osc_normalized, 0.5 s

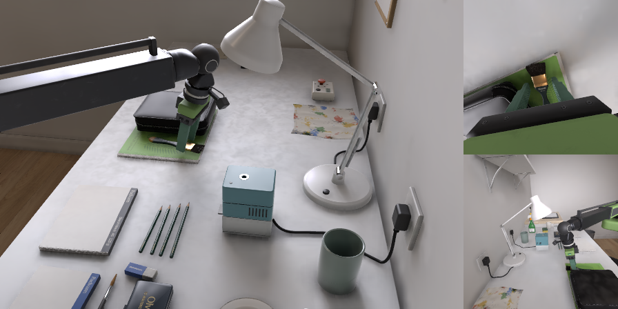R 50 843 30, -21 -14 -97, 56 -83 0, 54. Camera 931 353 654, -67 49 -56, 59 81 0

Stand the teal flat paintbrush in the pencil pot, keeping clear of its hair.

[0.004, -0.003, -0.040, 0.000, 0.000, 0.000, 0.02]
